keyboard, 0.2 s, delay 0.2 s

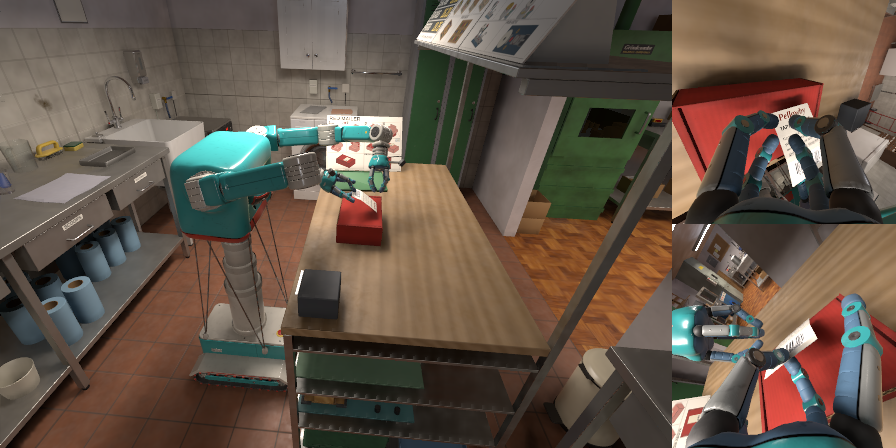R 77 520 1093, 93 36 -7, -35 93 3, 0, tips 0 -2 121, 79 0 120, 0 9 121, -80 0 120. L 175 529 1133, -4 83 -56, 66 -39 -64, 20, tips 0 16 123, 17 0 123, 0 -17 123, -17 0 123. Base. Camera 688, 1 52 85, 100 -3 0

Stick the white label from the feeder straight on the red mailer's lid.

R> a1 f10 w1 e1 j1 L> a8 f8 s12 e1 l1 z30 thumb 0 2 0 index 2 0 0 middle 0 -2 0 ring -2 0 0
